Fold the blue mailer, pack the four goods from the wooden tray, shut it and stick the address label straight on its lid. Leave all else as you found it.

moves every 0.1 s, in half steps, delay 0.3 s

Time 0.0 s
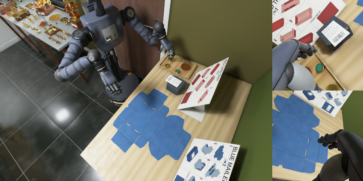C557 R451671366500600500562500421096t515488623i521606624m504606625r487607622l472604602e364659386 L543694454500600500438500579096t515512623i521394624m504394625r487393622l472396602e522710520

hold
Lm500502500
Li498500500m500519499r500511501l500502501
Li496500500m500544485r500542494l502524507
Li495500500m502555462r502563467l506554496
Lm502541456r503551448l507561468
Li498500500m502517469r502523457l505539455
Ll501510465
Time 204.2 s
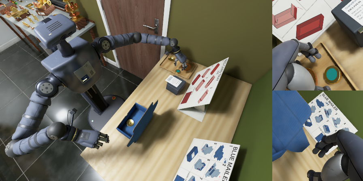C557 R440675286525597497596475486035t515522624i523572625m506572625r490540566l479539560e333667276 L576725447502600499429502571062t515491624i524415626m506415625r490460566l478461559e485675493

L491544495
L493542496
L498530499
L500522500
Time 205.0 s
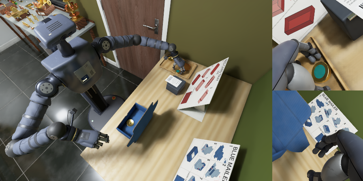C557 R440675286525597497596475486035t515522624i523572625m506572625r490540566l479539560e333667276 L574737446502600499429502571062t515491624i524415626m506415625r490460566l478461559e484680491

Lt500496500i500504500m500504500
Lt500495500m500505500
Li500504500m500505500
Lt500496500i500505500m500505500
Lt500496500i500505500m500505500
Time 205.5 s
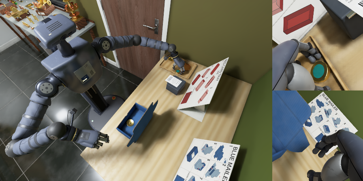C557 R440675286525597497596475486035t515522624i523572625m506572625r490540566l479539560e333667276 L574738446502600499429502571060t515491624i524416626m506416625r490460566l478461559e484681491

Lt500496500i500505500m500505500
Lt500496500i500506500m500505500
Lt500496500i500506500m500505500
Lt500501500i500506500m500501500
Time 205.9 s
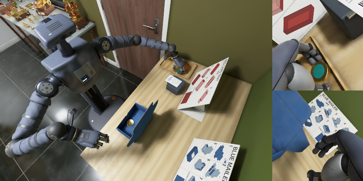C557 R440675286525597497596475486035t515522624i523572625m506572625r490540566l479539560e333667276 L574738446502600499429502571050t515486624i524421626m506422625r490460566l478461559e484681491

Lt500499500i500501500m500501500
Lt500493499i500502499m500503499r500500499l501500499
Lr500500497l501500497
L500498500t500494499
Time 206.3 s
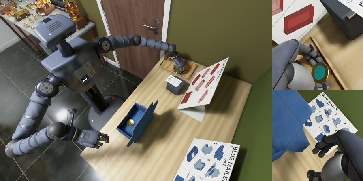C557 R440675286525597497596475486035t515522624i523572625m506572625r490540566l479539560e333667276 L574738446502600499429502571042t515484625i524428626m506426626r490460566l478461559e484681491

L500492500r500500497
L500480500i499503500r500499498l500499498
L500460500r500499498
L500446500
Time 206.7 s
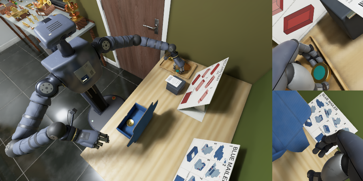C557 R440675286525597497596475486035t515522624i523572625m506572625r490540566l479539560e333667276 L574738446502600499429502571041t515483624i524428625m506427625r490460564l479461557e484680491

L500450500
L500464500
L500482500499500502500
hold
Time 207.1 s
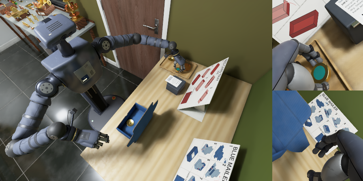C557 R440675286525597497596475486035t515522624i523572625m506572625r490540566l479539560e333667276 L574730446502600499429502571041t515483624i524428626m506427625r490459561l479460555e484677493

L500498500
hold
L498496499
L495484493
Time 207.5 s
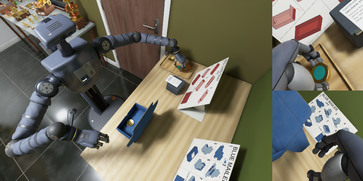C557 R440675286525597497596475486035t515522624i523572625m506572625r490540566l479539560e333667276 L574725446501600498429502571041t515483624i523428626m506427625r490459561l479460555e484675493

L487468487
L478446474500502500500
L465434461500506500500
L448446447500516500500e495464519
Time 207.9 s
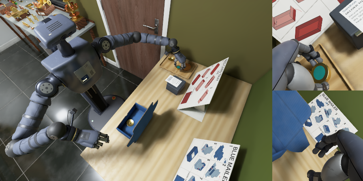C557 R440675286525597497596475486035t515522624i523572625m506572625r490540566l479539560e333667276 L574724446501600498429502571041t515483624i523428626m506427625r490459561l479460555e484674494

L431470432502528501500e497472513
L425488425500534500500t501494499m500503499r500500499l500500499e498492506
L423498423499536502500t501493499m500504499e498508499
L423502423499538502500r499499498
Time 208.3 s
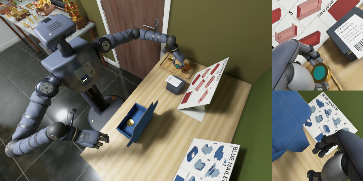C557 R440675286525597497596475486035t515522624i523572625m506572625r490540566l479539560e333667276 L566712437502600498434502575041t515483624i523428626m506427625r490459561l479460555e483667498

L422502422499538502500l500500499
L422502422499538502500
L423502423500538500500
L423502423500538500500
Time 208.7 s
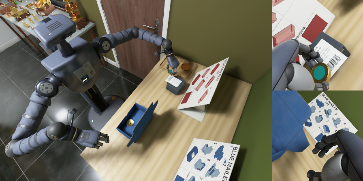C557 R440675286525597497596475486035t515522624i523572625m506572625r490540566l479539560e333667276 L550711421501600499456502590040t515483624i523428626m506427625r490459560l479460554e483668498

L422502422499538502500
L422502422499538502500
L423502423499536502500
L423502423499536502500
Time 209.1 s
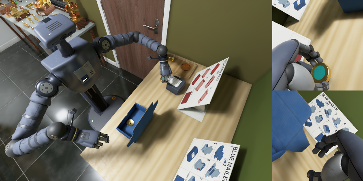C557 R440675286525597497596475486035t515522624i523572625m506572625r490540566l479539560e333667276 L535711406501600499480501598040t515483624i523428626m506427625r490458559l478460554e485675492

L422502422498536499500
L426502417498534499500
L431502414498532499500
L440502409498526496500
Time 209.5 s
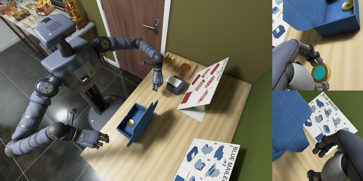C557 R440675286525597496596475486035t515522624i523572625m506572625r490540566l479539560e333667276 L515712387499600498512502599040t515483624i523428626m506427625r490458559l478460554e489684481

L444502404497522495500
L450502401497518495500
L455502400495514493500
L457504399494514492500
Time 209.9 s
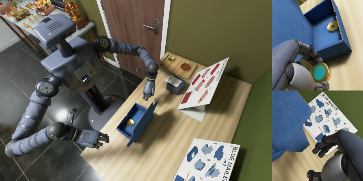C557 R440675286525597496596475486035t515522624i523572625m506572625r490540566l479539560e333667276 L500713368501600498535502594040t515483624i523428626m506427625r490458559l478460554e493691463

L455504400494514492500
L455502400496514492500
L458506403496514492500
L464524415495512493500
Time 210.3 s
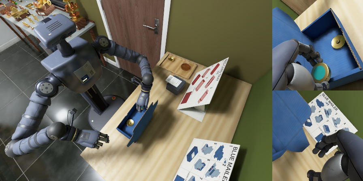C557 R440675286525597496596475486035t515522624i523572625m506572625r490540566l479539560e333667276 L490714346506600494546502589040t515483624i523428626m506427625r490458559l478460554e494694441

L471544434495508496500
L484562466497504497500
L495574491
L500572503
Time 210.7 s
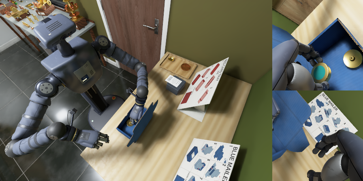C557 R440675286525597497596475486035t515522624i523572625m506572625r490540566l479539560e333667276 L481716325510599491555502583040t515483624i523428626m506427625r490458559l478460554e491695422

L500560503
L502542501498500499500
L500526500t500495500m500503500
L500512500t500498500i500501500m500501500
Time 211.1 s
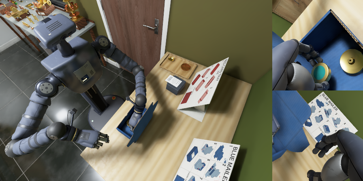C557 R440675286525597497596475486035t515522624i523572625m506572625r490540566l479539560e333667276 L479731320511599490557502582040t515483624i523428626m506427625r490458559l478460554e486700420

Lt500501500i500499500m500499500
Lt500502500i500498500m500498500
Lt500503500i500496500m500496500
Lt500508500i500489500m500491500r500500502l500500502
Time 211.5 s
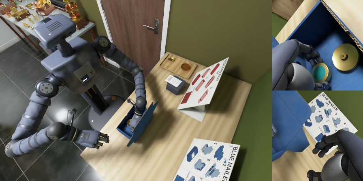C557 R440675286525597497596475486035t515522624i523572625m506572625r490540566l479539560e332667276 L479738320512599490557502582041t515483624i523428626m506427626r490458559l478460554e485702421

Lt500506500i500490500m500491500r500501504
Lr500501505
Lr500502503l500500502
Lr500500502
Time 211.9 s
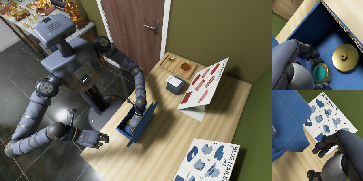C557 R440675286525597497596475486035t515522624i523572625m506572625r490540566l479539560e332667276 L479738320512599489557502582049t515487624i524423626m506422626r490458559l478460554e485702421

Lr500500502
Ll501500502
L500498500
hold
Ll500501501
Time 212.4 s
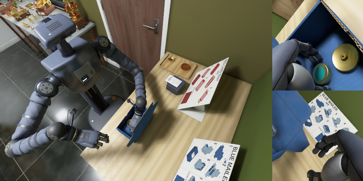C557 R440675286525597497596475486035t515522624i523572625m506572625r490540566l479539560e332667276 L479738320512599489557502582060t515491624i524416626m506416626r490460565l478460557e485702421

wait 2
L498496499500494500500
L497492497499486502500l501500500
L494488498499478504500
L491484495499470504500
L489480494500464503500
